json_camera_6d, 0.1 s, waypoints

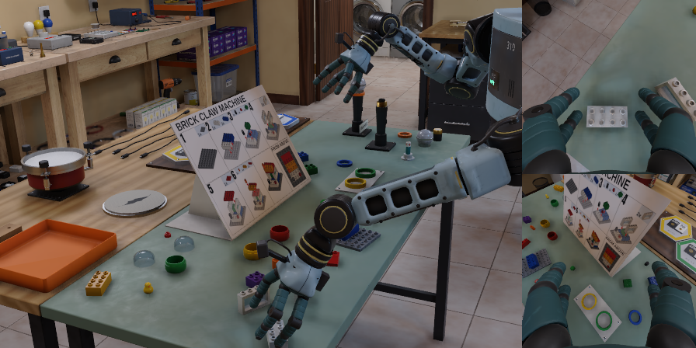R 191 -227 1776, -62 78 3, -35 -31 88, 112, tips 19 -66 131, 19 66 131, -19 66 131, -19 -66 131. L 11 250 1133, -51 82 24, -11 -34 93, 78, tips 19 47 131, 19 -47 131, -19 -47 131, -19 47 131. Base. Camera 669, -4 -94 -35
{"right": {"position": [0.191, -0.227, 1.776], "rotation": [-0.701, -0.540, -0.466, -0.346, -0.313, 0.884], "gripper": 0.112, "thumb": [0.019, -0.066, 0.131], "index": [0.019, 0.066, 0.131], "middle": [-0.019, 0.066, 0.131], "ring": [-0.019, -0.066, 0.131]}, "left": {"position": [0.011, 0.250, 1.133], "rotation": [-0.851, -0.453, -0.265, -0.108, -0.342, 0.933], "gripper": 0.078, "thumb": [0.019, 0.047, 0.131], "index": [0.019, -0.047, 0.131], "middle": [-0.019, -0.047, 0.131], "ring": [-0.019, 0.047, 0.131]}, "base": [0.000, 0.000, 0.000]}

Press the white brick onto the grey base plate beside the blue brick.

{"right": {"position": [0.191, -0.228, 1.776], "rotation": [-0.701, -0.540, -0.466, -0.346, -0.313, 0.884], "gripper": 0.112, "thumb": [0.019, -0.066, 0.131], "index": [0.019, 0.066, 0.131], "middle": [-0.019, 0.066, 0.131], "ring": [-0.019, -0.066, 0.131]}, "left": {"position": [0.011, 0.259, 1.136], "rotation": [-0.852, -0.454, -0.261, -0.105, -0.340, 0.935], "gripper": 0.078, "thumb": [0.019, 0.048, 0.131], "index": [0.019, -0.048, 0.131], "middle": [-0.019, -0.048, 0.131], "ring": [-0.019, 0.047, 0.131]}, "base": [0.000, 0.000, 0.000]}
